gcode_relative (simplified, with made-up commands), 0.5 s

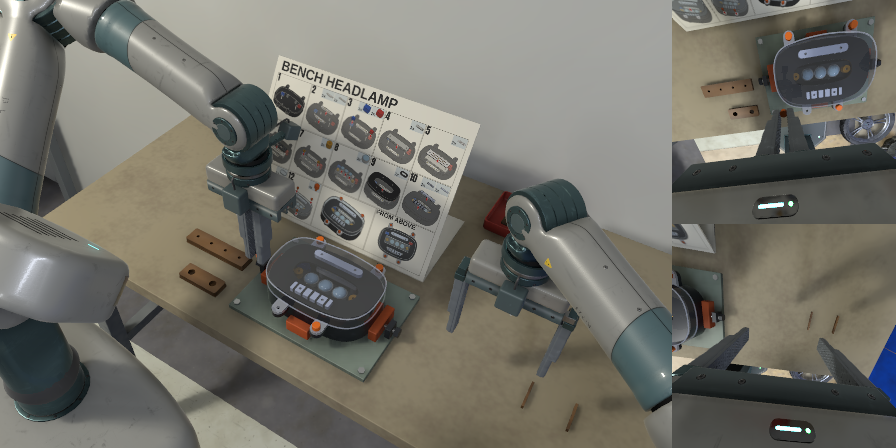R 528 -279 117, 0 0 -100, 11 -99 0, 128. L 426 103 136, 1 1 -100, 11 -99 0, 12. Camera -15 -396 840, 57 44 -70, 63 -78 2

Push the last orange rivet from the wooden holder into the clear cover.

T1 G91 G1 X-0.2 Y-0.5 Z0.0 A0.0 B0.0 C0.0 S127.5
T2 G91 G1 X-15.2 Y-39.3 Z-38.2 A-0.1 B0.1 C0.0 S0.4
